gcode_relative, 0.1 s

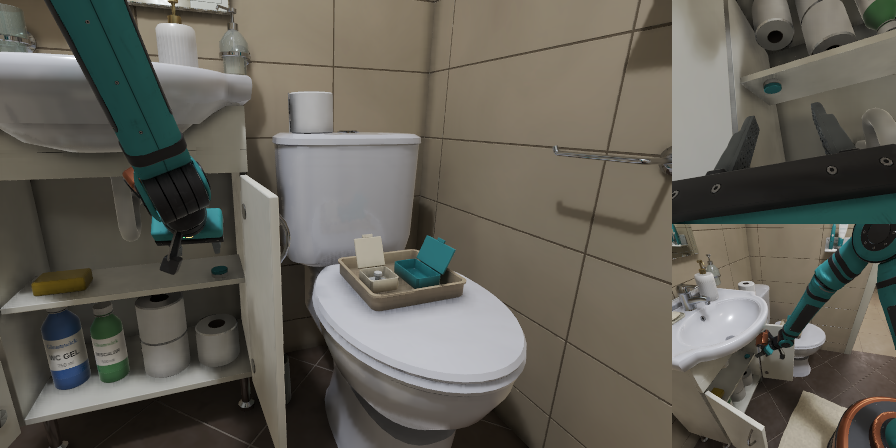R 783 289 114, 57 47 -67, -63 78 0, 60. Camera 293 -243 360, 87 41 -28, 43 -90 1

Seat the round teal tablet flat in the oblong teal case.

G91 G1 X15.4 Y8.4 Z-12.3 A0.1 B0.0 C-0.9 S60.3
